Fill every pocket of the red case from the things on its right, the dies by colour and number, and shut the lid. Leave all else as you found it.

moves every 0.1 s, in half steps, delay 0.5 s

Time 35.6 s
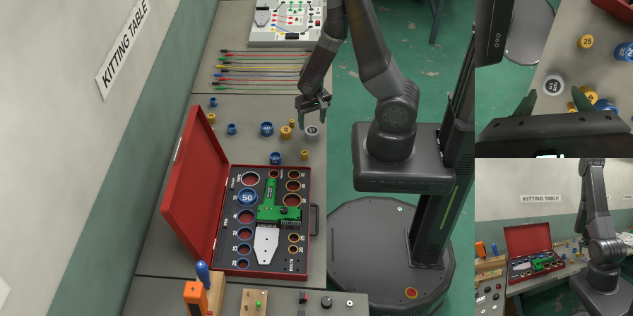C546 R538783559500600500406500465069e551636537

R502526500
R502518500
R502510498
hold
hold
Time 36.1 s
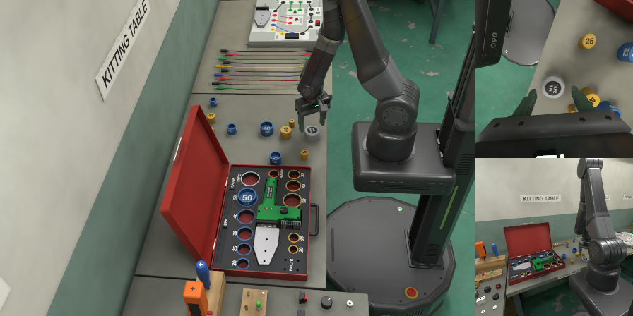C546 R538787559500600500406500465069e547638539

hold
R500498500500500500476
hold
hold
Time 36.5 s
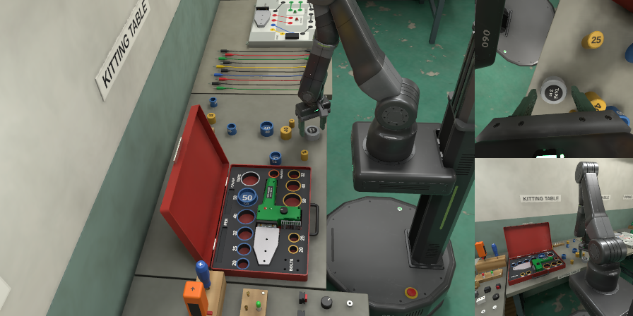C546 R538791559500600500406500465069e541642541

hold
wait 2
R502492500
R502480500
R498460496500500500490
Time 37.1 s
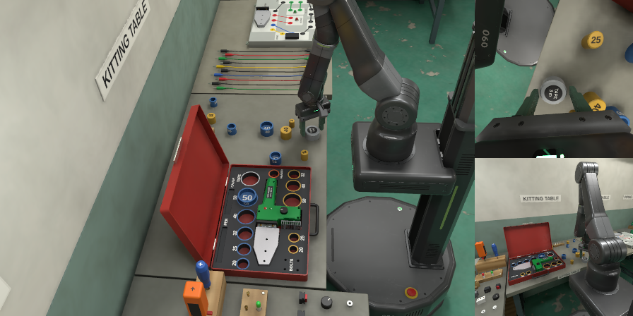C546 R538791559500600500406500465053e541642541

R491438489
R477432476
R458440460
R440456446
R429474435500498500500
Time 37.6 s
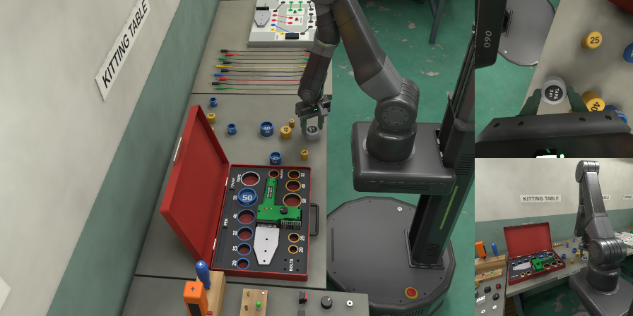C546 R538789559500600500406500465053e543640540

R424488430
R422496428498498500500
R422498428
R422500430
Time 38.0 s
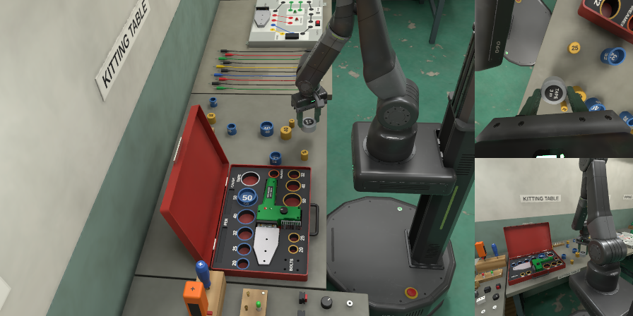C546 R533776554500600500406500465053e559632531

R422500430
R424502430498498500500
R424504430
R422508430
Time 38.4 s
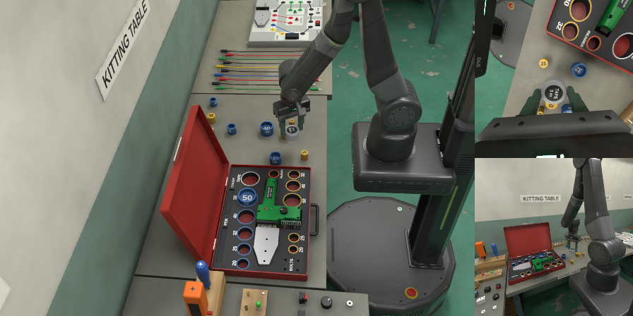C546 R517772539500600501407500464053e557632522

R431516435500498502500
R444526446
R462532464
R480534484
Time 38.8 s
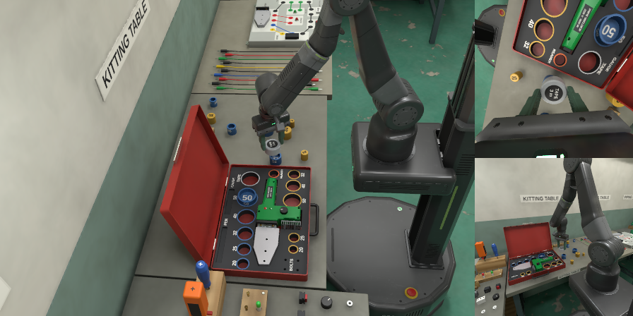C546 R500772524501600500407501463053e549636515

R496524496
hold
hold
hold
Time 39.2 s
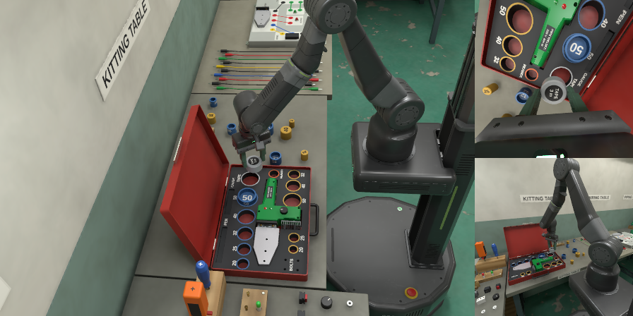C546 R485776510500600501407500462053e539642507

hold
hold
hold
R502498502
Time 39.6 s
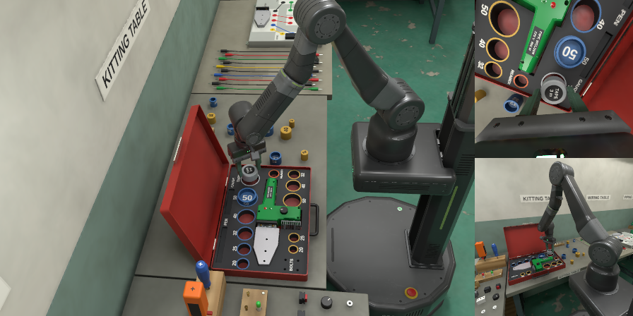C546 R482782508500600500407500462053e534646505

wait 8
R502504502
R502512502
R502518500
R502520500
R502522502
R502522502
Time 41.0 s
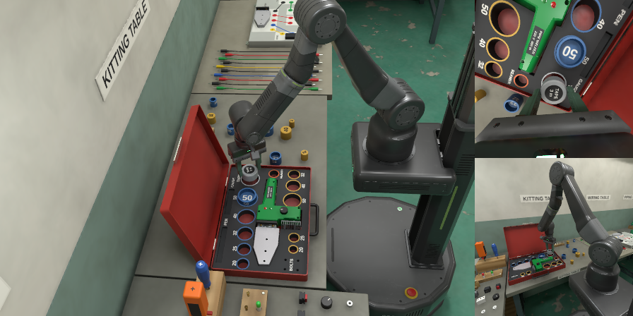C546 R482781508500600500407500462053e534646505

R502518500
R502514500
hold
hold
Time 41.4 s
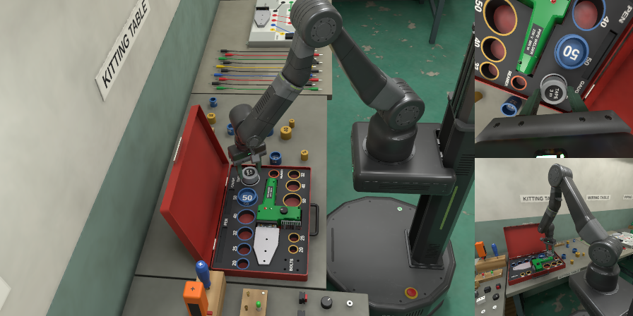C546 R482785508500600500407500462053e531648504

hold
R502500502500500500512
hold
hold
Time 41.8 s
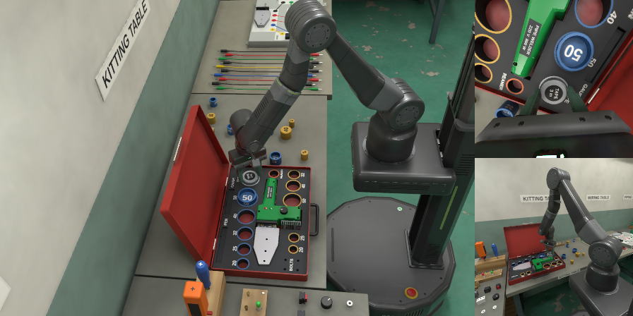C546 R482790508500600500407500462053e528651503

hold
R502490500
R502476500
R503460510
R507448525500498500500
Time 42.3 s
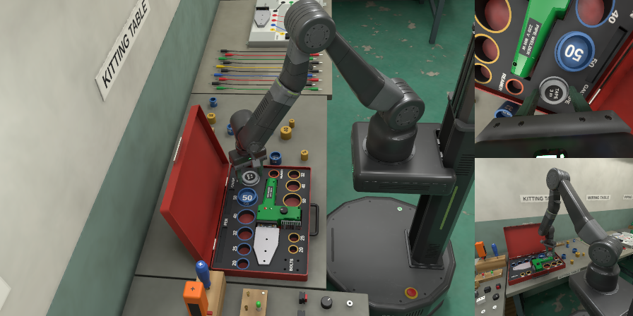C546 R482790508500600500407500462065e528651503

R515450551500496500500
R522462576500494500500
R526478596500494500500
R527488604500494500500
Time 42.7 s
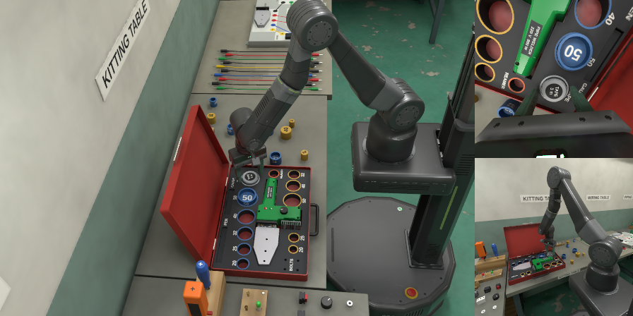C546 R482787508500600500408500462065e529650503

R529496605500494500500
R529498605500492500500
R529500605502492500500
R529502605502492500500
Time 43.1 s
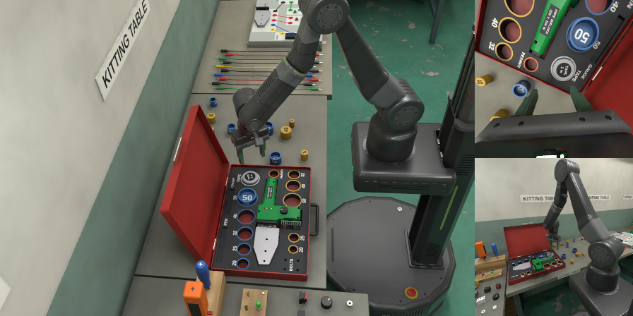C546 R485778521500600500409500459065e536643511

R529506600502494500500
R526512590500494500500
R519518568
R512520541502498500500
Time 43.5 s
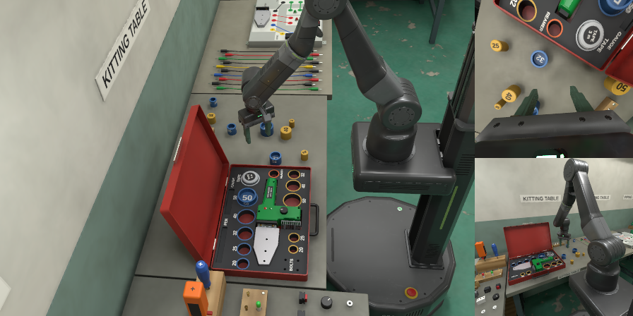C546 R491777544500600499411499454065e539641523

R506516517
R503508506
R502502502
hold
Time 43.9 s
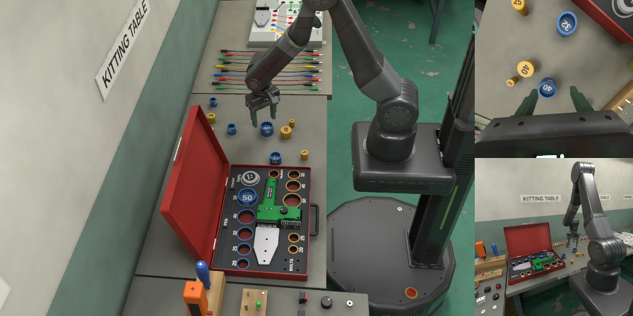C546 R497779564500600499414499450065e539642536

hold
hold
hold
hold
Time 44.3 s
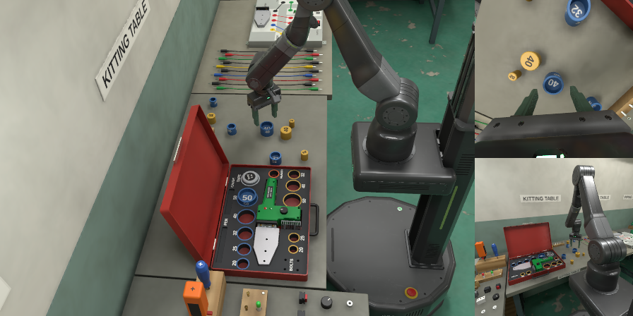C546 R498782568500600500414500449065e536644540

R502498496
hold
hold
R502500500
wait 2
R504506500
R504516500
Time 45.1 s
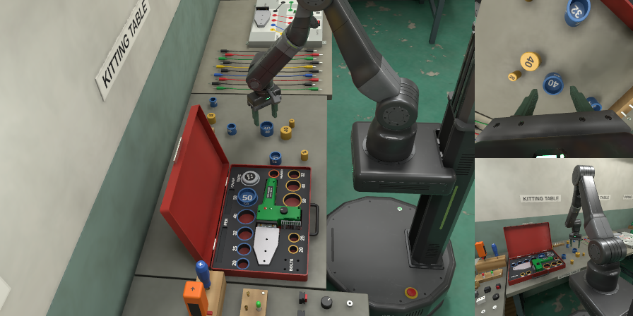C546 R498782568500600500414500449065e536644539

R504528498
R504534498500498500500
R502528500
R502520500
R502510500
hold
